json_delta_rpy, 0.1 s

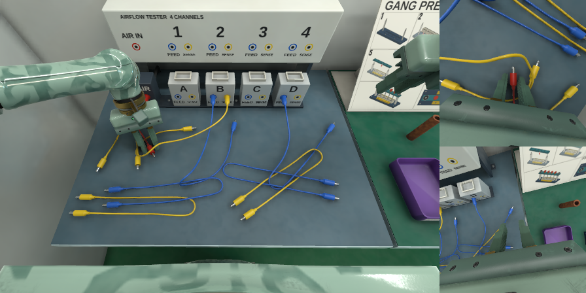R 471 -344 212, 35 0 -94, 0 -100 0, 26. L 448 192 16, -33 -12 -94, -34 94 0, 22. Base. Head 0 59. Camera 154 0 508, 51 0 -86, 0 -100 0

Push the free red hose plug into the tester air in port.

{"left": {"grip": 0.24}}
